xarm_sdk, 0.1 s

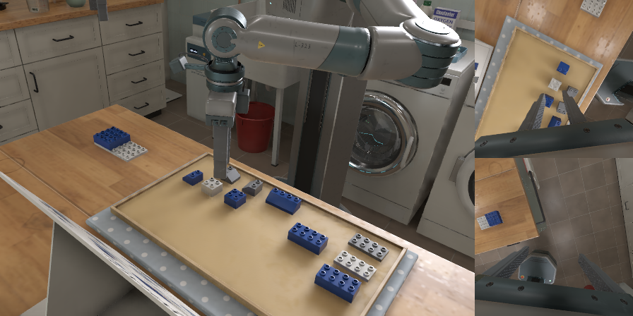R 655 -150 1114, 0 0 -100, 0 -100 0, 128. L 558 494 952, 0 -1 -100, -52 -85 0, 44. Base. Camera 848 1099 1390, -40 -75 -53, -89 45 4
right.set_servo_cartesian([654.5, -149.7, 1113.6, -179.9, -0.1, 0.0])
right.set_gripper_position(850)
left.set_servo_cartesian([557.8, 494.1, 951.8, 179.7, -0.1, -31.3])
left.set_gripper_position(290)
base.move(0.0, 0.0, 0.0)

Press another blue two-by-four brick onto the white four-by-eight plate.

right.set_servo_cartesian([654.5, -149.9, 1113.6, -179.9, -0.1, 0.0])
left.set_servo_cartesian([530.7, 558.4, 953.4, 179.6, -0.1, -41.8])
